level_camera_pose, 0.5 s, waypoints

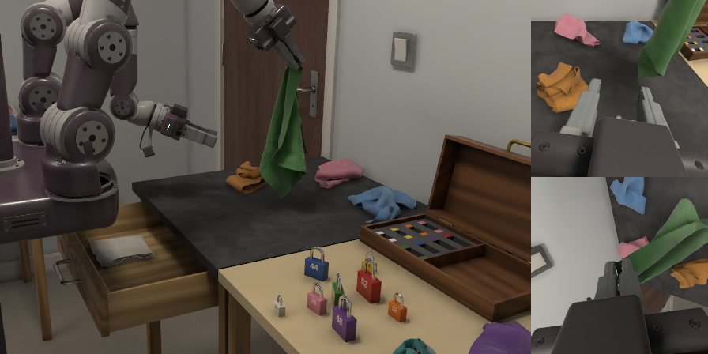R 70 175 1370, 57 76 30, -67 65 -36, 8. L -127 380 1461, 93 37 7, 8 0 -100, 46. Base. Camera 1363, 1 31 95, 100 -2 0
R517544592557576530433565464008 L468595615593537507508500400046 B500500500

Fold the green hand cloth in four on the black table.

R517544593557576530433565464005 L473595605593535515516500401040
